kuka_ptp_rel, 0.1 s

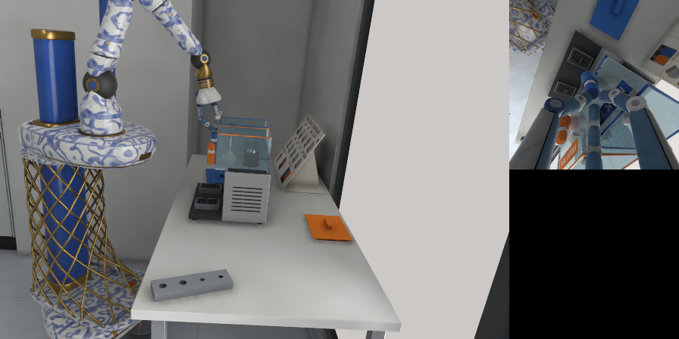R joints -20 12 23 127 -16 29 26, 369 256 1007, 21 12 -97, 84 48 24, 12, tips 0 -12 147, 15 8 146, -11 7 147. Torso joints 582. Base. Camera 1157 -1001 1349, -41 85 -32, 89 46 9

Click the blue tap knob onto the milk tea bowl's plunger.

PTP_REL {A1 -0.05, A2 0.11, A3 -0.07, A4 0.05, A5 -0.11, A6 -0.14, A7 0.08}
GRIP(3.5)
SET_thumb({thumb_x 0.0, thumb_y 1.5, thumb_z 0.1})
SET_index({index_x -1.0, index_y -0.9, index_z 0.0})
SET_middle({middle_x 1.8, middle_y -0.8, middle_z 0.1})
